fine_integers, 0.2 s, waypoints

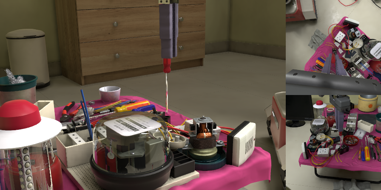R 591 391 185, 0 1 -100, 24 97 1, 15. Camera 461 1158 307, 24 -93 -27, -97 -24 -3
59141,39107,18547,3786,31166,137,1532

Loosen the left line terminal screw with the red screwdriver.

59229,38983,18494,-3101,31295,8,637
